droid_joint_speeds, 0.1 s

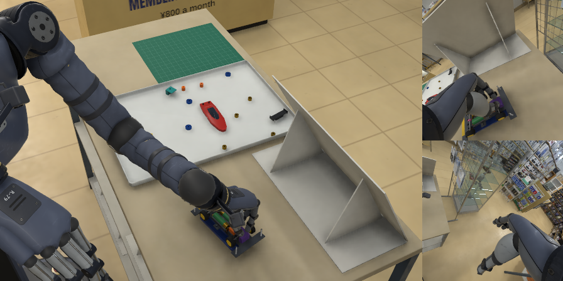R joints 112 52 -75 118 84 -97 65, 472 -189 468, 0 0 -100, 100 0 0, 96, tips 15 -12 123, 21 106 124, 4 106 125, -13 107 122, -28 104 102. L joints 26 12 -28 92 -15 -102 83, 573 224 68, 9 -5 -99, -45 -89 0, 0, tips 15 -36 124, 16 -57 126, 6 -43 74, -10 -40 66, -21 -39 60. Torso joints 735. Base. Camera 789 -418 1010, -30 65 -70, 91 42 0

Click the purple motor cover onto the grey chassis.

[0.00, 0.00, 0.00, 0.00, 0.00, 0.00, 0.00, 0.00, 0.000, 0.000, 0.000, 0.000, 0.000, 0.000, 0.000, 0.000, 0.000, 0.000, 0.000, 0.000, 0.000, 0.000, 0.000, 0.16, -0.06, -0.07, -0.21, -0.03, -0.18, -0.13, 1.00, 0.000, 0.000, 0.000, 0.000, -0.013, 0.006, 0.000, 0.000, 0.000, 0.000, 0.000, 0.000, 0.000, 0.000, 0.000, 0.000, 0.000, 0.000, 0.00]
